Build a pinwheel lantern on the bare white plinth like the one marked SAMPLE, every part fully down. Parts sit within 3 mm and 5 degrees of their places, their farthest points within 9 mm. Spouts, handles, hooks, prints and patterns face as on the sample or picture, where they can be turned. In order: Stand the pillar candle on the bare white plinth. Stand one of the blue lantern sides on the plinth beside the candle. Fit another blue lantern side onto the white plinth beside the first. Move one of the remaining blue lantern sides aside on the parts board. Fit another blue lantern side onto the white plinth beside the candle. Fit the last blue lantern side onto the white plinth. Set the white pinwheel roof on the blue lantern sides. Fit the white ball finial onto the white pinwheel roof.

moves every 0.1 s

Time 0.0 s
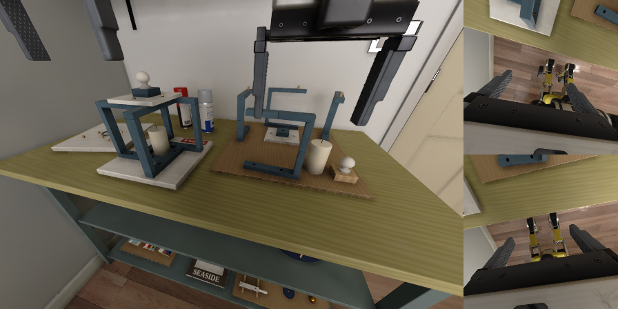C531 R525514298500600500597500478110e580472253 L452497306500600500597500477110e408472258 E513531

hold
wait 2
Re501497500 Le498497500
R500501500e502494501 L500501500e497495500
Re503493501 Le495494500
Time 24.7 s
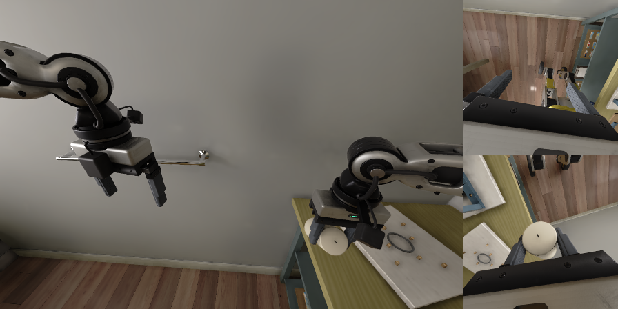C531 R555585298498600497401499515055e616519257 L452558306500600500597500477110e394488268 E513531

R499499501 L499500499 B501500563
B500500570
B500500572
L499500500 B500500571
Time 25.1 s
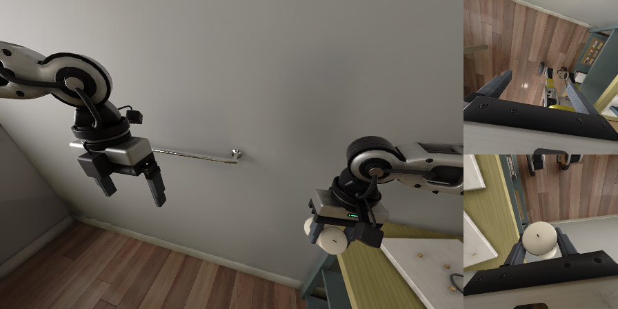C531 R555585299498600497401499515055e616519257 L452558306500600500597500477110e394489269 E513531

B500500566
B500500557
B500500545
L501500500 B500500531
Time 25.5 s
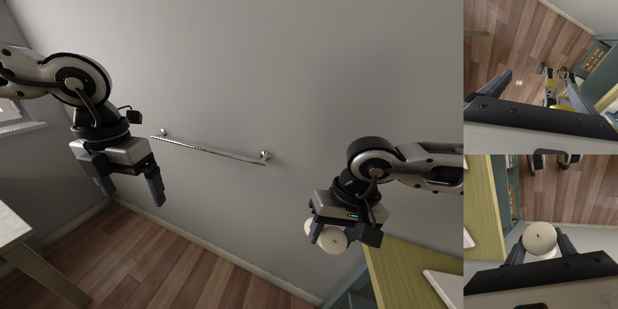C531 R555585299498600497401499515055e616519259 L452558306500600500597500477110e394489267 E513531

B500500515
R501499499 L502500500
hold
hold
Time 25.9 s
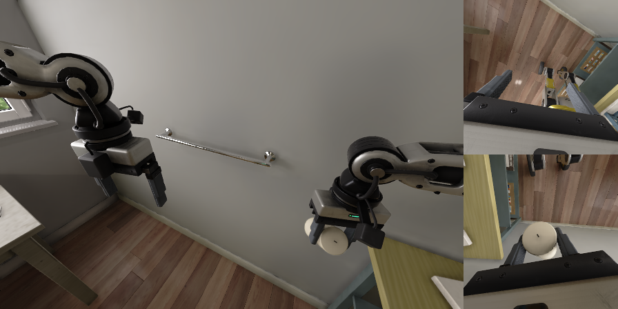C531 R555585298498600497401499515055e615519260 L452558306500600500597500477110e393488266 E513531

hold
hold
E490500
E467500
E435500
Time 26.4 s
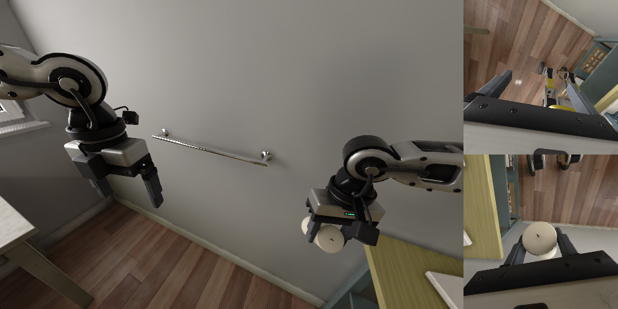C531 R553585300498600497401499511055e614519264 L449558304500600500598500481110e392488262 E511531

E401500
E374499
E356499
E351499
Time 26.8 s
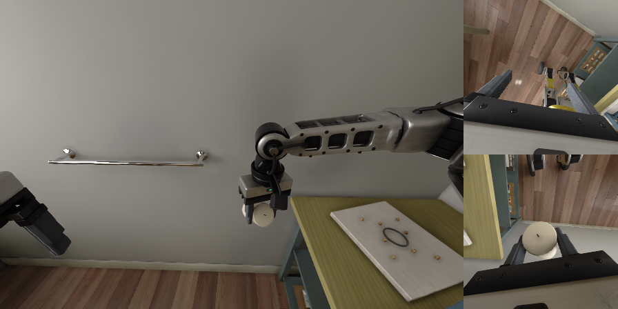C531 R513585316500600496407499464055e584519312 L419558271500600500596500528110e388488208 E483531

E357500
E375500
E403500
E439500
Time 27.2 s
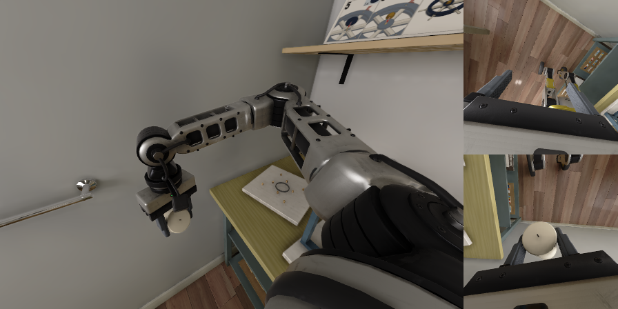C531 R468585310502600497436499423055e532519341 L408558225500600500570500572110e412488154 E454531

hold
hold
hold
hold
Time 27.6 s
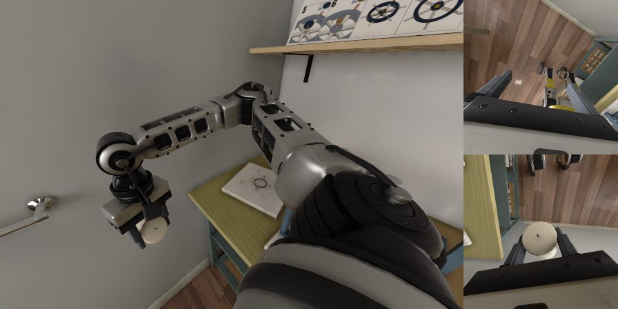C531 R455585304502600497449499414055e514519345 L409558211500600500558500582110e424488141 E445531

hold
hold
R505501504499499499500
R511503510498498497500
R521506519497497495500
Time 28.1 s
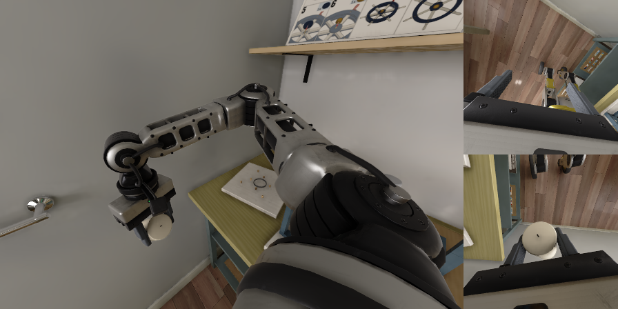C531 R458586307505600495451498413055e516520345 L409558211500600500558500582110e424488141 E445531

R530508527497495493500
R537510533496494491500
R539511537496493491500
R539512539496493491500
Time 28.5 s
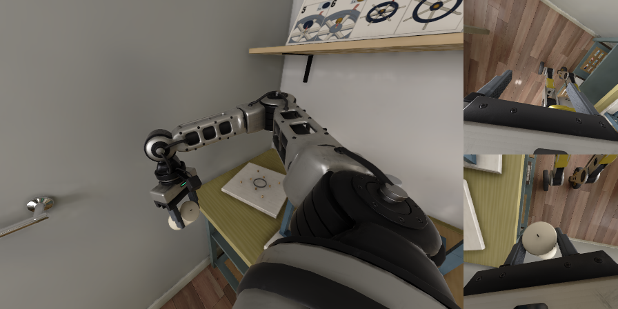C531 R472590319517598491457499410055e530525348 L409558211500600500558500582110e424488141 E445531

R539512540497493492500e530506499
R538512540498493492500
R537511541498493493500
R537511542498492492500
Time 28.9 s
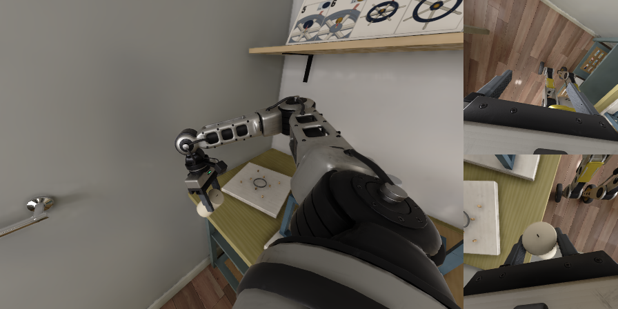C531 R490596339530595488468499405055e543528347 L409558211500600500558500582110e424488141 E445531

R536510543498492492500
R535510543498493492500
R535510543499493493500
R535509544499493493500e507501498
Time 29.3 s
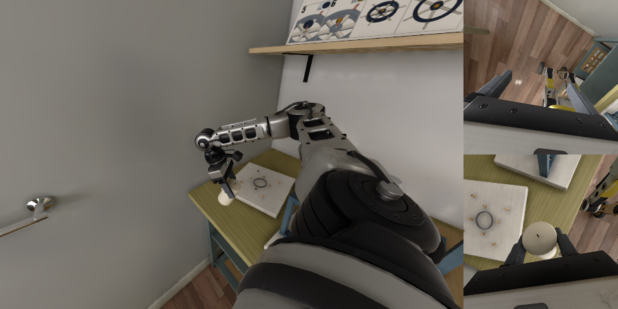C531 R506601357542590489478499403055e549531346 L409558211500600500558500582110e424488141 E445531

R534508544499493492500
R534507545499493491500
R534506545499494491500
R534504545500495490500
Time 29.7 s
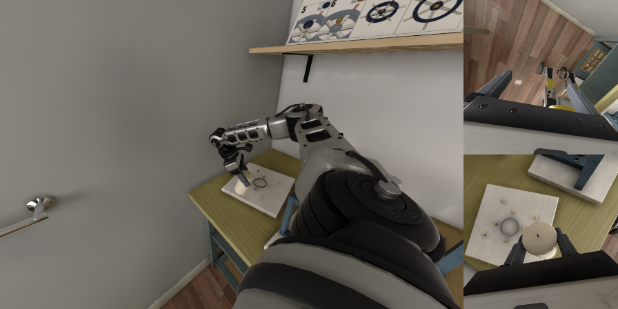C531 R521604376554584491486499401055e549532346 L409558211500600500558500582110e424488141 E445531

R535503544500495489500
R535504543499496487500
R533505541499497486500
R527507533500498487500
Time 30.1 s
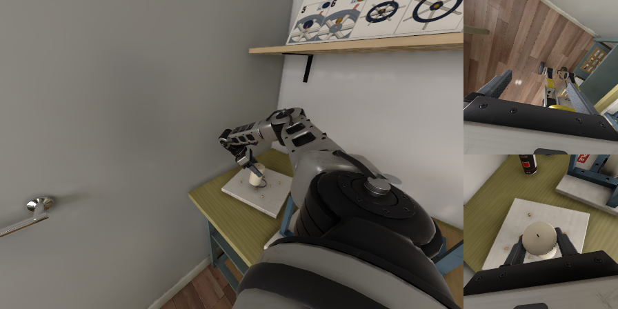C531 R534606392568573492490499401055e541535347 L409558211500600500558500582110e424488141 E445531

R520509525501498489500
R512509515500498492500
R505508508500499496500
R501505503
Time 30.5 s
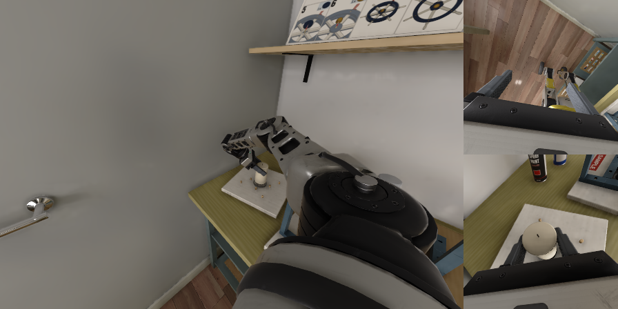C531 R541609399576564493491500400055e532541348 L409558211500600500558500582110e424488141 E445531

hold
hold
hold
hold
R499502499500500499500
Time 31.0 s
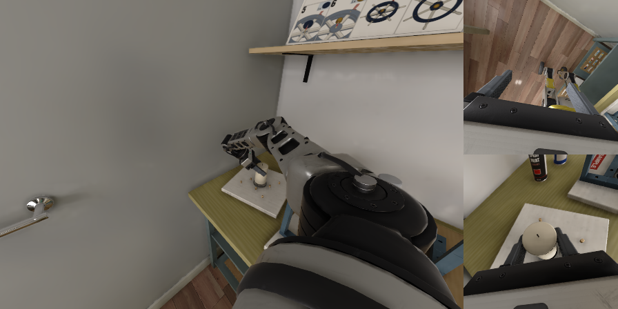C531 R541610399576565493492500400055e532541348 L409558211500600500558500582110e424488141 E445531

R498506498
R498508499
R499507500
R500506500
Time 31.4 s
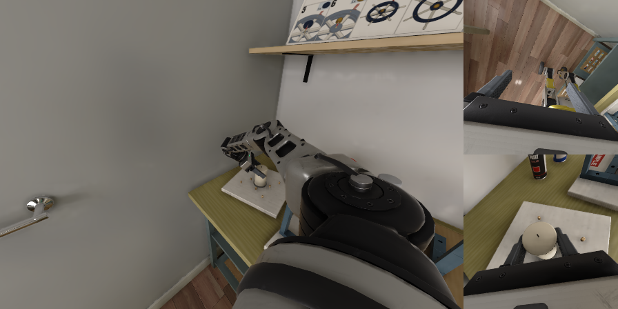C531 R541613399577564493491500400055e530543347 L409558211500600500558500582110e424488141 E445531

R500505500
hold
hold
hold
R500504500500499500520
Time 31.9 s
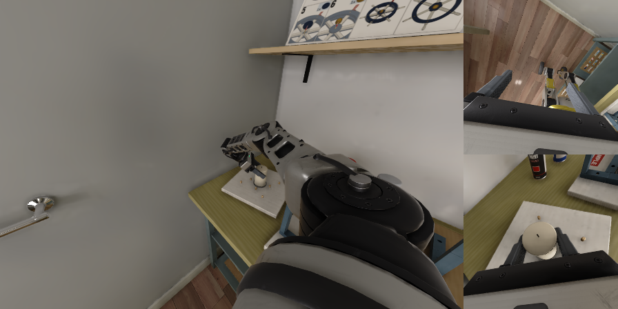C531 R541614399577564493491500400055e529544347 L409558211500600500558500582110e424488142 E445531

hold
R501502500500500500500
hold
hold
hold
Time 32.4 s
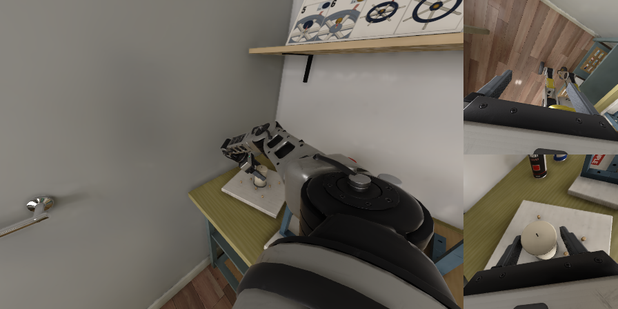C531 R541614399577564494492500400075e529544347 L409558211500600500558500582110e424488141 E445531

R499494500
R500486500
R500475499501500502500e516478502
R502467498501499505500e528470501
